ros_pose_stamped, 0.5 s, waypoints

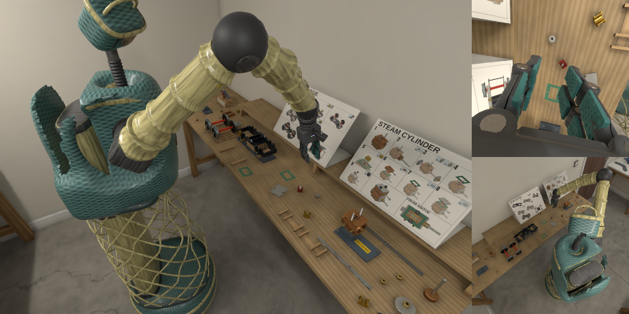R 746 -196 237, 21 0 -98, -97 -9 -21, 36. Base. Camera 266 -975 883, 16 79 -60, 97 -22 -4
pose: {position: {x: 0.7457, y: -0.1956, z: 0.2370}, orientation: {x: -0.734, y: 0.671, z: -0.079, w: 0.073}}
gripper: {position: 0.0364}
base: {forward: 0.0000, left: 0.0000, turn_left: 0.000}

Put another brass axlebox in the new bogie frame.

pose: {position: {x: 0.7451, y: -0.1952, z: 0.2094}, orientation: {x: -0.734, y: 0.671, z: -0.079, w: 0.070}}
